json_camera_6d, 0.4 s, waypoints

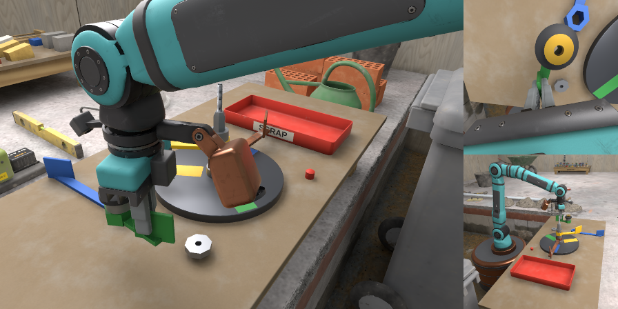R -120 94 473, -3 87 50, 21 -48 85, 6. Base. Camera 618, 3 -86 -50
{"arm": {"position": [-0.120, 0.094, 0.473], "rotation": [-0.977, -0.128, 0.172, 0.213, -0.484, 0.849], "gripper": 0.006}, "base": [0.000, 0.000, 0.000]}

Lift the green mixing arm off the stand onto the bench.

{"arm": {"position": [-0.136, 0.138, 0.473], "rotation": [-0.986, -0.107, 0.125, 0.162, -0.495, 0.854], "gripper": 0.001}, "base": [0.000, 0.000, 0.000]}
